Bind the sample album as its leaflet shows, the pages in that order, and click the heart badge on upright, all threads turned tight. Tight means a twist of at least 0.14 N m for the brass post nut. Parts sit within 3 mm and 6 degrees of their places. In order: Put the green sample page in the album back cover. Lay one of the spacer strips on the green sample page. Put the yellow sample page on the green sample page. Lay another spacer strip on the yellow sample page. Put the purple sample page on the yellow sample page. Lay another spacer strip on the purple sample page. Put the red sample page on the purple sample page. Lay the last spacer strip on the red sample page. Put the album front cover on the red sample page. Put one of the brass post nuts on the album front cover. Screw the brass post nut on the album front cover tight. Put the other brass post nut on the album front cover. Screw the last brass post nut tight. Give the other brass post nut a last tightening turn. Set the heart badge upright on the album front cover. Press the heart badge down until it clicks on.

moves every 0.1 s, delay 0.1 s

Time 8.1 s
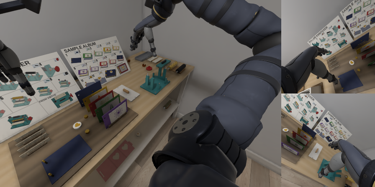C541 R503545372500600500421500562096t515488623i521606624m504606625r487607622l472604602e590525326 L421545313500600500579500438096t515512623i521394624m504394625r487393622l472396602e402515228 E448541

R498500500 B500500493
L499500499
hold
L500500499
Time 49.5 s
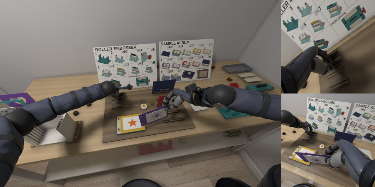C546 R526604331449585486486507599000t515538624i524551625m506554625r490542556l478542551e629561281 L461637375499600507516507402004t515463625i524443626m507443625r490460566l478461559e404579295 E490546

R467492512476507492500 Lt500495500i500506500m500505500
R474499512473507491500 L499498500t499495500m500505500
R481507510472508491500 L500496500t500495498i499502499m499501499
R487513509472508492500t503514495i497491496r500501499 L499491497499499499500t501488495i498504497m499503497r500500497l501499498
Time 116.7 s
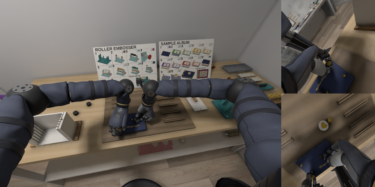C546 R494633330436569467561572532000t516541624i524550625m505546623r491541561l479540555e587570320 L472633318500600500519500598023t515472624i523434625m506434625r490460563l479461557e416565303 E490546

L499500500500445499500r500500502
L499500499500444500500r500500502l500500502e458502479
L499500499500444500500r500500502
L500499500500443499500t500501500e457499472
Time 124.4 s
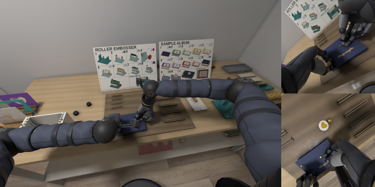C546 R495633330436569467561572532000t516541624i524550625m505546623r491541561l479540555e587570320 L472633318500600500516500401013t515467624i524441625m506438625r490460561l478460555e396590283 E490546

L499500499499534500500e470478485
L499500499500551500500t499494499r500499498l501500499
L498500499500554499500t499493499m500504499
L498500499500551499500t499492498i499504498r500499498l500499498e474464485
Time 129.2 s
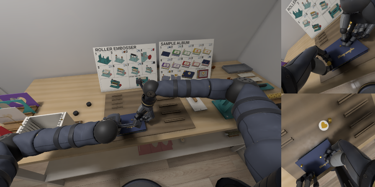C546 R495633330436569467561572532000t516541624i524550625m505546622r491541561l479540555e587570320 L472633317501600500518500402013t515467624i524441625m506438625r490460563l479461557e397595281 E490546

L499500500499535501500r500500497l500500498e469478487
L499500500500552500500t500493498i499504499r500500497l500499498
L499500499500556499500t500491498l500499498
L499500499500553499500m500504499r500499498l500499498e473464486
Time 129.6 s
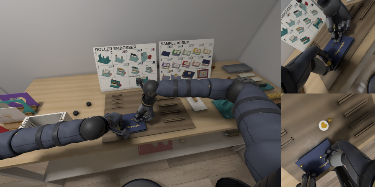C546 R495633331436570467562572532000t516541624i524550625m505546622r491541561l479540555e587570320 L472633317499600499456499410013t516467624i524440626m507438625r490460560l479460554e383584274 E490546

L500500500500547499500r500499498l500499498e483456499
L500500500499541499500t499492497m499505498r500499498e492448510
L499500500499537499500r500499498l500499499e501447516
L499500500500535499500
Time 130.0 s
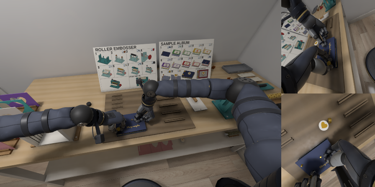C546 R495633330436569467561572532000t516541624i524550625m505546622r491541561l479540555e587570320 L472633317499600499411499454012t516467624i523440626m506438625r490459558l478459552e380564277 E490546

L499500501500533499500
L499500501499533499500t498492498m501504499r499499499l500499499e510495512
L499500501500534499500
L499500501500540500500
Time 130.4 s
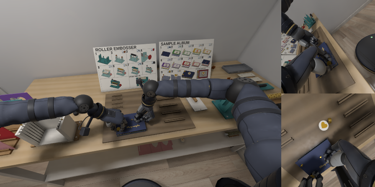C546 R495633331436569467561572532000t516541624i524550625m505546622r491541561l479540555e587570320 L472633317500600500400500501012t517466624i523440626m506438626r490458556l478458551e383561282 E490546

L500500501500547500500
L500500501500553500500t496493498i500505498r500499499e531509527
L500500501500557500500
L500500501500560500500e544501531
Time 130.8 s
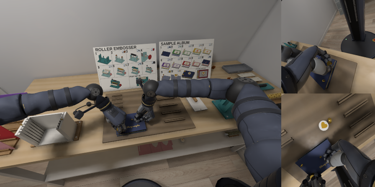C546 R495633331436570467562572532000t516541624i524550625m505546622r491541561l479540555e587569320 L471633317500600500427500569012t517466624i524441625m506438626r490457556l478458551e395565292 E490546

L501500501500561500500
L501500501500561500500i499502500m500505498e548495526
L501500501500560501500
L501500501500547501500t498496499i500501500m500502499
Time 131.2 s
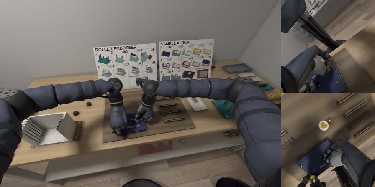C546 R495633330436569467562572532000t516541624i524550625m505546622r491541561l479540555e587570320 L472633317501600499507501600012t516467625i524441626m507439626r490457556l478458551e414564302 E490546

L500500501500528501500t501500500i500501499m500499500
L499500500501513501500t501501500i500500499m500497500
L499500500501507501500t501502500i500498499m500496500
Lt500503500i500496500m500496500
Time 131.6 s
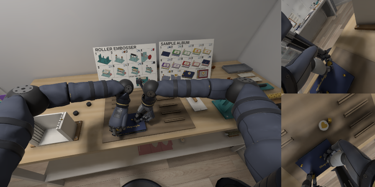C546 R495633331436569467561572532000t516541624i524550625m505546622r491541561l479540555e587570320 L472633318500600499535501594017t516470625i524440625m507436626r490457556l478458551e419564304 E490546

L500500501500502500500t500503499m500496500
Li500497500r500501501l500500501
Lt499501500i500498500m500499500r500502504l501502503
Li500498500m500501500l501502506
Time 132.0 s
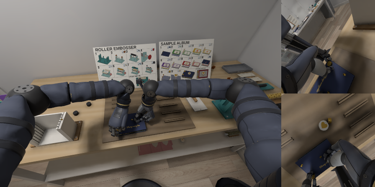C546 R495633330436569467561572532000t516541624i524550625m505546622r491541561l479540555e587570320 L472633318500600499536501593023t516472624i524436625m507433626r490458557l478458552e419564304 E490546

L501500500501485500500r500501506l500501503e493498498
L501500500501462500500l501502503
L499500500501448500500r500500504l501502503e466505486
L499501499500444500500r500500502
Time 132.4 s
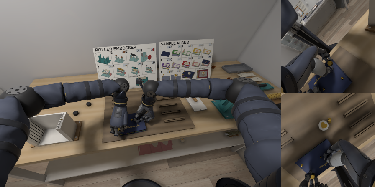C546 R495633330436569467561572532000t516541624i524550625m505546622r491541561l479540555e587570320 L472633318500600501492499600023t515472625i524434625m507434626r490459563l479461557e411565301 E490546

L500500499500443499500r500500502e458503478
Rm500504502 L500500499500443499500r500500502l500500501
L499500499500443499500e456497470
L499500499500444499500l500499501
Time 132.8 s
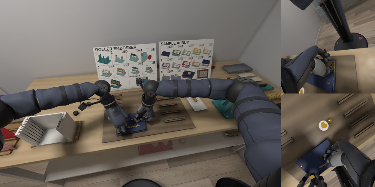C546 R495633330436569467561572532000t516541624i524550625m505546622r491541561l479540555e587570320 L472633317499600501421499561023t515472625i524434625m507434626r490459566l479462559e394565291 E490546

L500499499500448499500
L501500499500455499500e477484480
L501500500500459499500r500501500e485476487
L500500500501463499500
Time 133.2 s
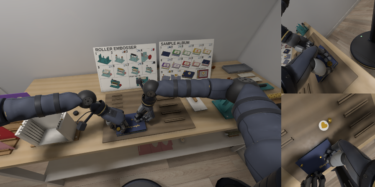C546 R495633331436569467561572532000t516541624i524550625m505546622r491541561l479540555e587570320 L472633317499600500400499496023t515472625i524434625m507434626r490459566l479461560e384558283 E490546

L501500499500468499500e492488493
Re501502499 L501500498500470499500e492508490
L501500499500469500500e491528487
L501500500500464500500e493547484
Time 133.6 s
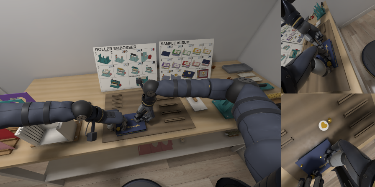C546 R495633330436569467561572532000t516541624i524550625m505546622r491541561l479540555e587570320 L472633317499600500412499452023t515472625i524434625m507434626r490460566l479461560e380561278 E490546

L501500501500458500500e500557486
L500500502501452500500t500494500i499504501m500506500
L500500502501447500500
L501500502501444500500t500494500i500505500m500506500
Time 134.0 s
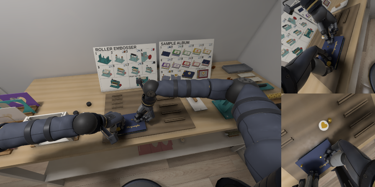C546 R495633331436570467562572532000t516541624i524550625m505546622r491541561l479540555e587570320 L472633317500600500463500407017t515469625i524437626m507437626r490460566l479461560e384581276 E490546

Rt500504499 L501500502500443501500t500499499i500507499m500500499
L501500501500457501500t500499499i500507499
hold
L500500500500498501500t501494499i500499500m499505499
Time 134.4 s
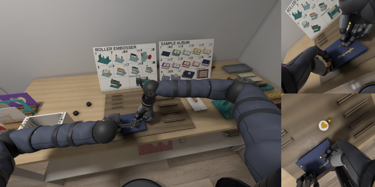C546 R494633330436569467561572532000t516541624i524550625m505546622r491541561l479540555e587570320 L472633317501600501520501402014t515469624i524443625m507437625r490460566l479461560e397592283 E490546

L499500499500504501500t501489498i499500499m499506499r500500497l500500498
L499501499499517501500t501491498m500505499e485487495
Rt500503499 L499501500499539501500t500493498i499502499r500500497l501500497
L499500500500553500500t499494498i500503499r500500497
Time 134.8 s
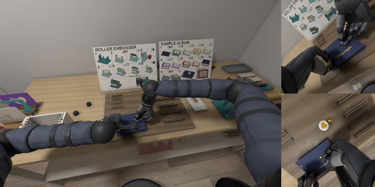C546 R494633330436569467561572532000t516541624i524550625m505546622r491541561l479540555e587570320 L472633317499600500492500400012t517467625i523442625m506438626r490460563l479461557e390587280 E490546

L499500499500556500500t498492498r500500497l501499498e464466478
L498500500500552500500t497492498i500503499m500505498r500500497l500500498
L499500500500546499500t496492498i499503499r500500497l500500498e485463496
L499499500499542499500l500500498
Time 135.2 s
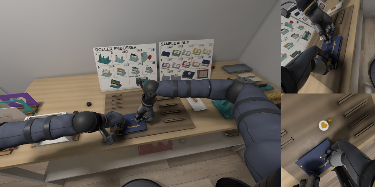C546 R495633331436569467561572532000t516541624i524550625m505546622r491541561l479540555e587570320 L472633317498600500426499433011t518466624i524442625m506439626r490460560l479460554e380572275 E490546

L499499500499540499500t495493497r500499498l500499498e501459512
L499500502500537499500t494493497m500506497r500499498l500499498e507466515
L498500504500534499500
L499499503500533499500
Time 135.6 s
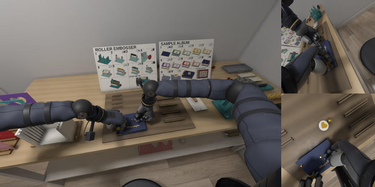C546 R495633331436569467561572532000t516541624i524550625m505546622r491541561l479540555e587570320 L472634317499600500402499481011t517467624i523443625m507438625r490459557l478459552e381561280 E490546

L500499502500537499500i500501500r500499499l500499499
L500499502500545500500
L501499501499551500500e528512525
L501500500499555500500t497492498i499505498m500505498r499498499
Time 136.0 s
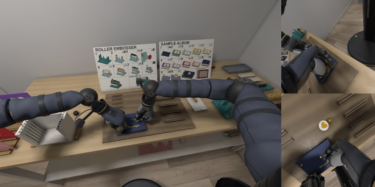C546 R495633330436570467562572532000t516541624i524550625m505546622r491541561l479540555e587570320 L472633317499600501409499542013t514467624i524440626m507439625r490459556l478458551e389566287 E490546

L501500500499558500500t499494499i499504499m500503499r499498500e541503531
L501500500499560500500m500504499r500499501l501500501
L501499501500561501500t500491498r500500501e549495529
L501500501500561501500t500490497i499504499
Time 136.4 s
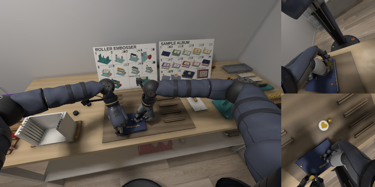C546 R495633330436569467562572532000t516541624i524550625m505546622r491541561l479540555e587570320 L472633317500600501474500597013t514468625i524441626m507440625r490457557l479458552e407566299 E490546

L501500501500556501500t500493498i500503499m500502499r500500499l500500499e540492518
L500500501500537501500t499498500i500502500m500501500
L499500501500519501500t499502500i500500499m500498500r500500499l499500500
L499500501500509501500t499503500i499499499m500497500r500500501l500500501
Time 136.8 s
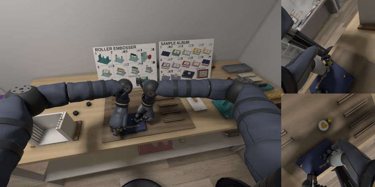C546 R494633330436569467561572532000t516541624i524550625m505546622r491541561l479540555e587570320 L472633318500600500531500595015t514469625i524439626m507439625r490457556l478458551e418564304 E490546

L500500500500500500500t500504500i499497500m500496500r500500501
L500500500500478500500t500505500i500496500m500496500l501500500
L499500500500458500500t500503500e473505489
L498500500500448500500i500497500r500500502l500500501
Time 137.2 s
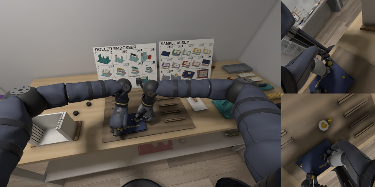C546 R494633330436569467561572532000t516541624i524550625m505546622r491541561l479540555e587570320 L472633318500600500504500600024t514474625i524436626m507435625r490457557l478458552e413565302 E490546

L499500499500446500500t501499500i500498500l500500503e461503481
L500500499500445499500r500503504l501502505
L501499500500445499500r500503504l500501503e457499473
L500500499500446499500r500501503
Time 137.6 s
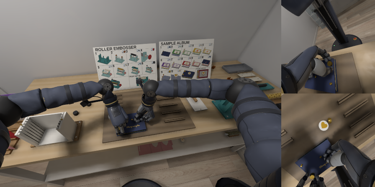C546 R495633330436569467561572532000t516541624i524550625m505546622r491541561l479540555e587570320 L472633318499600500431499573024t515473625i524434626m507434625r490460561l478460556e397566293 E490546

L500500499500451499500r500500502l500500502
L501499499500470499500r500500502
L501499500500489499500r500500502
Lr500500502l500500501
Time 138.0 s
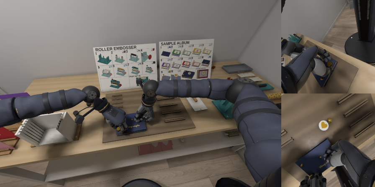C546 R495633331436570467561572532000t516541624i524550625m505546622r491541561l479540555e587570320 L472633317500600500406500534024t515473625i524434626m507434625r490460564l478460558e388565286 E490546

L500501500r500500502
hold
Ll501501501
hold
hold
